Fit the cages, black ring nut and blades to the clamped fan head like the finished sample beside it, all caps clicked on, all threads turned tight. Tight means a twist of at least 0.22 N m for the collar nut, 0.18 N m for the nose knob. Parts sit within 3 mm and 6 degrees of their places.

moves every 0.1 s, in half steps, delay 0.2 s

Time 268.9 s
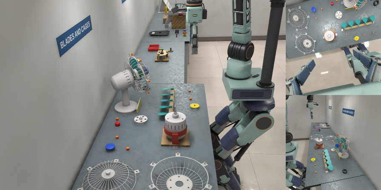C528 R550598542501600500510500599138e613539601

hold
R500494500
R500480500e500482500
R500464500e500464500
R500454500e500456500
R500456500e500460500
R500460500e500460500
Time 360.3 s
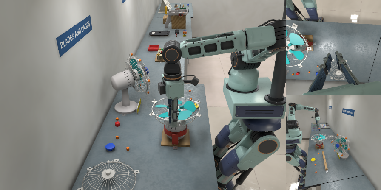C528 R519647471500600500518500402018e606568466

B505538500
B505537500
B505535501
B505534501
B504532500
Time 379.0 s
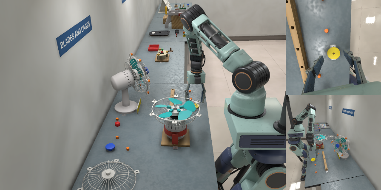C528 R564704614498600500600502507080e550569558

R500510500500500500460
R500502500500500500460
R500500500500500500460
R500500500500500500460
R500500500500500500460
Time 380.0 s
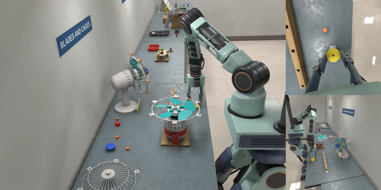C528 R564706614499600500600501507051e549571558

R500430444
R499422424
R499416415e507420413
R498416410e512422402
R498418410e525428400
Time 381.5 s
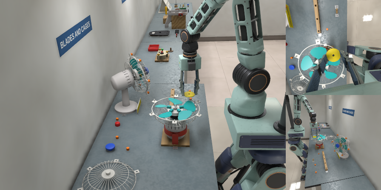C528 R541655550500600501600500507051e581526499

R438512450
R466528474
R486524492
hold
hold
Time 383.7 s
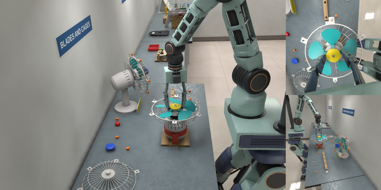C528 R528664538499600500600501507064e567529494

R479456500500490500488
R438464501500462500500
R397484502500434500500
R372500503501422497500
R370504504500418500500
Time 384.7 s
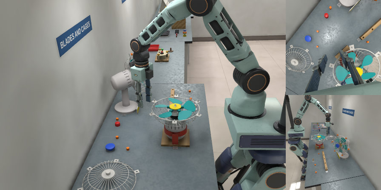C528 R484661542501600500547500588052e540545499

R428582570500414504500
R433588576502416503500
R435590580502416503500
R439590578501418502500
R444586575501422502500
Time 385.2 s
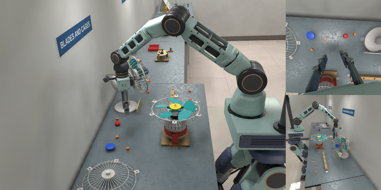C528 R462682559501600500467501594052e523569520

R453570562502436503500
R465552546502452503500
R482526525502476503500
R493510509501492502500
hold
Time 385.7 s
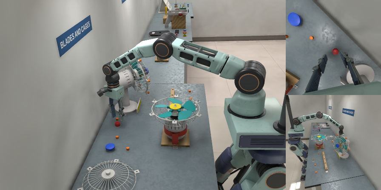C528 R450700575501600500420501560052e518594534

R500500500
R501504502
R500518500
R500534500
R500540500
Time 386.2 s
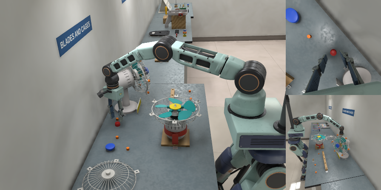C528 R450701575500600500419500559052e518595534

R500534500500500500460
R500520500500500500460
R498506501501500502460
R500500500501500502460
R500498500500500500465
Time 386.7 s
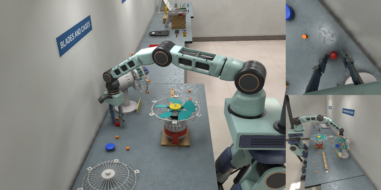C528 R450709575500600500419500559041e517599535

hold
R500496500
R504476500
R509452499500496500500e506456490
R532428500500480500500e517420490
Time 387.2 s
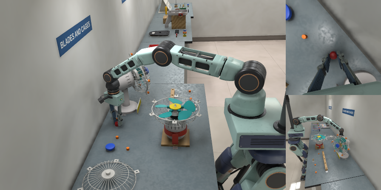C528 R450708575500600500419500559027e517597535

R556418497499464498500
R573406499499454498500
R583400500499450498500
R588398499499448498500
R588398499499448498500
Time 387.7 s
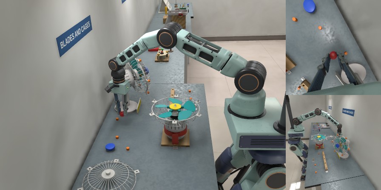C528 R463687575499600501406499535027e529569533

R587398498500446496500
R587402493500446496500
R594408482498444497500
R598422466499440498500
R599444447499438498500
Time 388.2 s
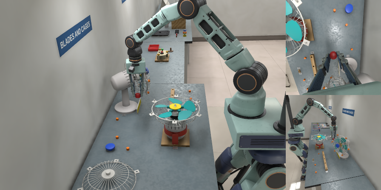C528 R486660574499600501401499485027e552544529

R598466426498438497500
R592490411500442496500
R584506406501448497500
R561510430499462498500
R536508458496478498500
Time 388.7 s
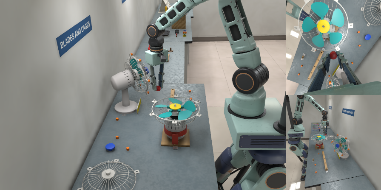C528 R513650556499600501424500435027e575529513

R522506471496484498500
R522506473499486498500e520494495
R523504472500486500500e529494502
R522504473500486500500e531496505
R520510474500486500500e525498506
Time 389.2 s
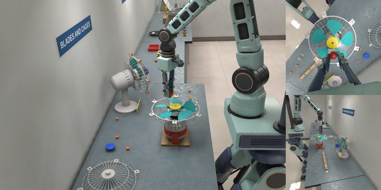C528 R522652545500600500439500421027e582527509

R520526474497488499500e514500512
R516534479497490499500e502504515
R507522489e499502510
hold
R500500500
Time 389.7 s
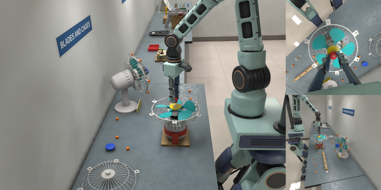C528 R527657538500600500448500415027e585527512

hold
hold
R500502500
R503506501501500502500
R503510501
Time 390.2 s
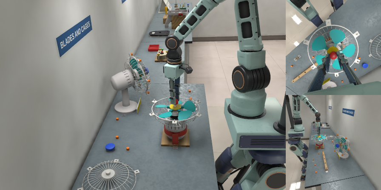C528 R527658538500600500448500415027e585527512

R500512500
R498516501
R500514500500514500500
R498508501500554500500
R500506500500590500500
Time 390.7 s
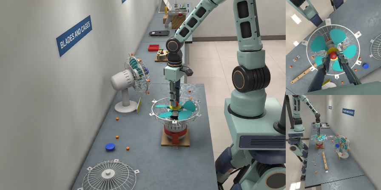C528 R528660538500600500445500417027e584528514

R500506500500608500500
R500506500500610500500
R500506500498610501500
R500506500498610501500
R500506500500610500500
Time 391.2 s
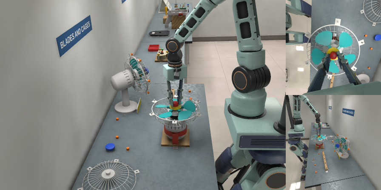C528 R528660538500600500400500494027e583527512

R500506500500610500500
R500506500498610501500
R500506500501610502500
R500506500500608500500
R500506500498610501500
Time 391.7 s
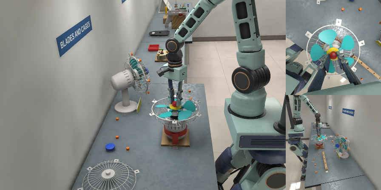C528 R528660538500600500442500582027e582527510

R500504500500608500500
R500504500500608500500
R500504500498608501500
R498504501499608503500
R498504501500610500500
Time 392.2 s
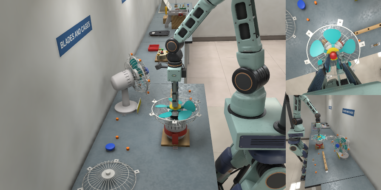C528 R528660538500600500539500592027e581527508

R498504501498608501500
R498504501499610503500
R498504501501608502500
R498504501501608502500
R499504503499608503500e500500504
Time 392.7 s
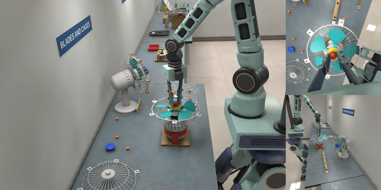C528 R528661538500600500599500515027e580527507

R499504503499608503500
R499502503501610502500
R499502503500612500500
R499502503501608502500
R499502503501608502500
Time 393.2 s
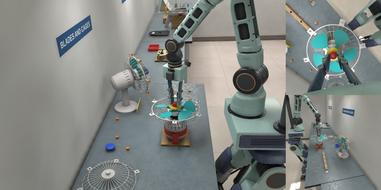C528 R528661538500600500565499424027e579527507

R499502503500610500500
R501502502500610500500
R501502502501598502500
R501502502501566502500
R501502502500536500500
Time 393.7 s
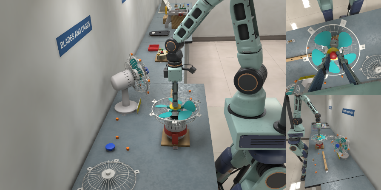C528 R528661538500600500474500403027e578527506

R501502502500522500500
R501502502500520500500e490502487
R501502502500520500500e480502474
R501502502500518500500e477502472
R501502502500518500500e476504470
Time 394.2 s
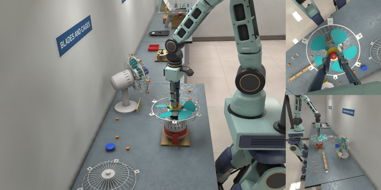C528 R528661538500600500450500413027e577527503

R501502502500520500500e477506469
R501502502500520500500e477506469
R501502502500520500500e476506470
R501502502500518500500e477506472
R501502502502512499500
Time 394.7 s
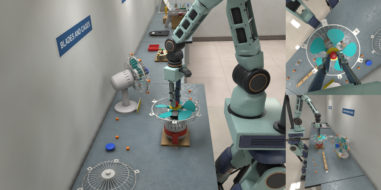C528 R528661538500600500436499423027e571528495

hold
hold
R501502502500500500513
hold
hold
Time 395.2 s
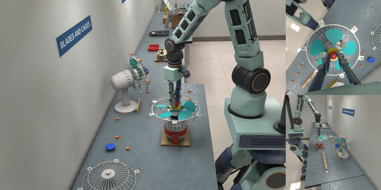C528 R528661538499600500432499427028e570528493

R500500500
R500500500502496499500
R500500500500460500500e496502493
R500500500499418498500
R500500500499396498500
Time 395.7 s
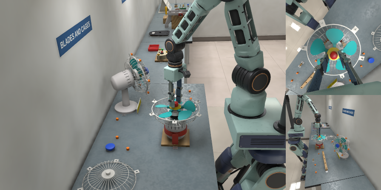C528 R528661538500600500441500419040e569529492

R500500500500392500500
R500500500500392500500
R500498500500394500500
R498498501500392500500
R500500500500394500500
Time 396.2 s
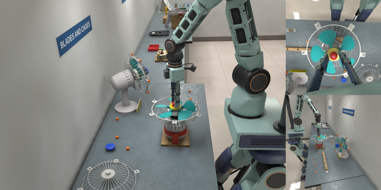C528 R528661538500600500536500407040e572528496

R500500500500392500500
R500500500500392500500
R500500500500392500500
R500502500502390499500
R500500500502394499500
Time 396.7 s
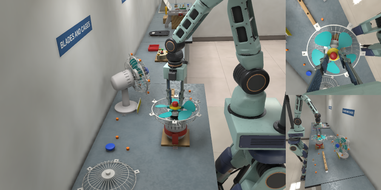C528 R528661539500600500598500482040e574527499

R500500500499392498500
R500500500499394498500
R500500500500392500500
R500500500500392500500
R500500500500392500500
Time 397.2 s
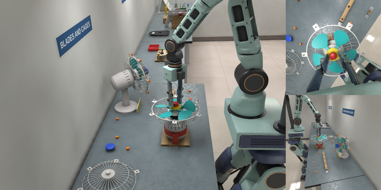C528 R528661538500600500568500574040e576527501

R500500500502392499500
R500500500502394499500
R500500500499392498500
R500500500499392498500
R500500500500392500500
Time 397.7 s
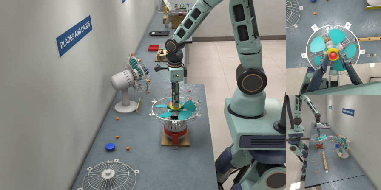C528 R528661538500600500474500597040e576527503

R500500500500394500500
R500500500502392499500
R500500500502392499500
R500500500500394500500
R500500500500392500500
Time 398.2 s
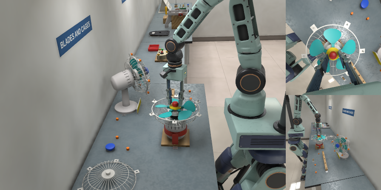C528 R528661538500600500404500529040e577527504

R500500500500392500500
R500500500500396500500
R500500500500424500500
R500500500500462500500
R500500500500478500500
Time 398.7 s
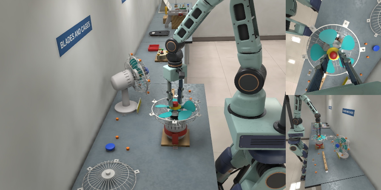C528 R528661539500600500419500442040e578527505

R500500500500482500500
R500500500500482500500
R500500500500482500500
R500500500500482500500
R500502500500482500500e508500514
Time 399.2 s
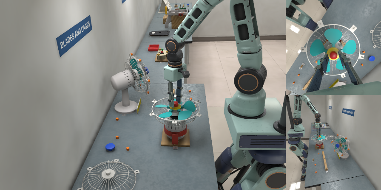C528 R528661538500600500431499427040e578527505

R500502500500482500500e515500526
R501500502500482500500e518502531
R500500500500482500500e518502531
R499498498500486500460e517502525
R499498498500492500500
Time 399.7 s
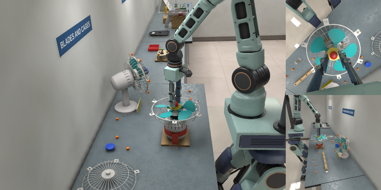C528 R528661539500600500445500416040e582527512

hold
hold
hold
hold
R500500500500520500500
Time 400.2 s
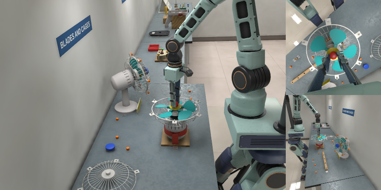C528 R528661538500600500448500414027e583527513

R501500502500564500500
R501500502498596501500
R500500500498608501500
R500500500500608500500
R500500500500608500500
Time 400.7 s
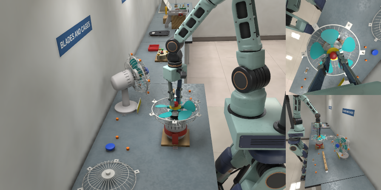C528 R528661538500600500408500460027e582527512

R500502500499606503500
R498502501499606503500
R498500501500610500500
R498500501500610500500
R498500501499608503500
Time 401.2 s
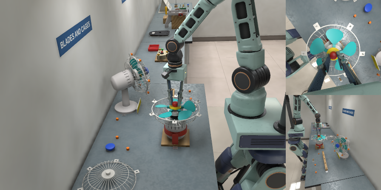C528 R528661538500600500417500556027e581527510

R498502501499608503500
R498502501500606500500
R498502501500606500500
R498502501501608502500
R499502503501608502500
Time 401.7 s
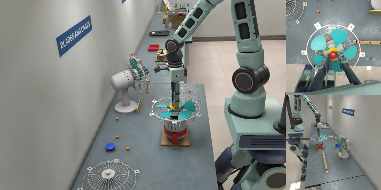C528 R528661538500600500504500600027e580527509

R499502503501608502500
R499502503500606500500
R499502503500606500500
R499502503501610502500
R499502503501608502500
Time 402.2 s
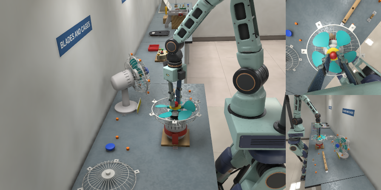C528 R528661538501600500587500549027e579527507

R499502503501610502500
R499502503501606502500
R499502503501606502500e502500503
R499502503501606502500
R499502503499610503500
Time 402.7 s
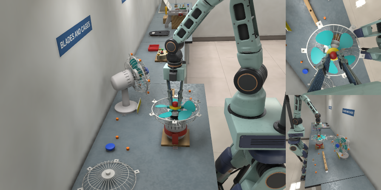C528 R528661538501600500588499453027e578527507

R501502502501608502500
R501502502501606502500
R501502502501608502500
R501502502501608502500
R501502502500590500500
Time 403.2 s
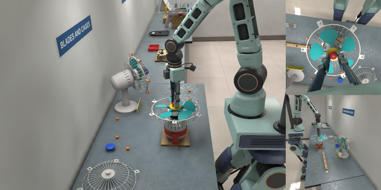C528 R528661538500600499505499400027e578527506

R501502502502556499500
R501502502502530499500
R501502502500520500500
R501502502500520500500e490502487
R501502502502520499500e483502475
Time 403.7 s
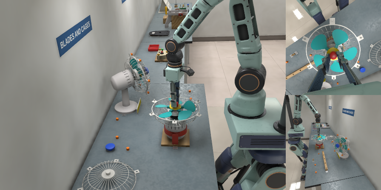C528 R528661538500600500456499410027e578527505

R501502502502518499500e478502471
R501502502500518500500e477504469
R501502502502520499500e476506468
R501502502502520499500e476506468
R501502502500518500500e475506469
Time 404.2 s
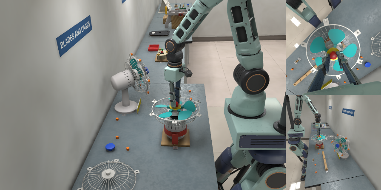C528 R528661538500600500440500420027e573528498

R501502502502514499500
Re489504485
hold
hold
hold
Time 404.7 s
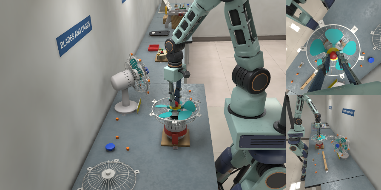C528 R527661538500600500432500427027e569529493

R501502502500500500513
hold
hold
hold
R500500500502474499500e497500495
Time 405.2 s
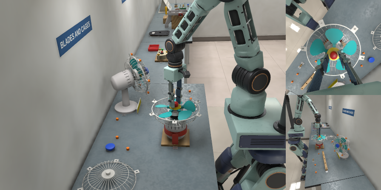C528 R528661539500600500431499427040e569529493

R500500500502432499500
R500500500500402500500
R500500500499394498500
R500500500499392498500
R500498500500392500500
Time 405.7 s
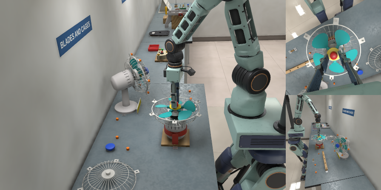C528 R528661539500600500488500401040e570528495

R500498500500394500500
R500500500500392500500
R498502501500392500500
R500500500500392500500
R500500500500394500500
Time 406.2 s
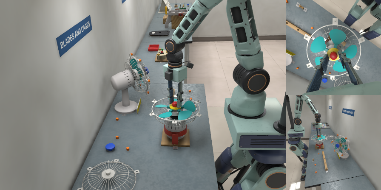C528 R528661539500600500578500438040e573528499

R500500500499392498500
R500500500501394497500
R500500500500392500500
R502500499500394500500
R500500500500394500500
